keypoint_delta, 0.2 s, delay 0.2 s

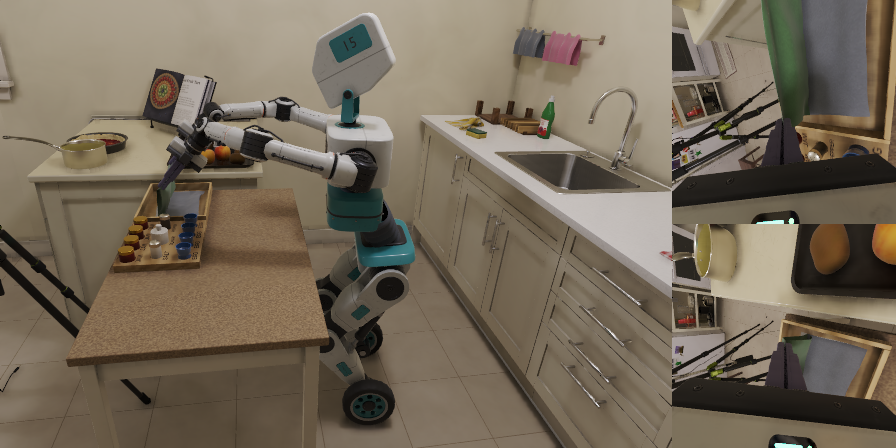R -612 604 1737, -64 76 -11, 75 65 13, 2. L -572 605 1501, -64 76 -11, 75 65 12, 2. Base. Camera 744, 2 44 90, 100 -4 0

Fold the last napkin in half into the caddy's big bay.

R517515503503504500496498498 L517515503496497499503503500 B500500500
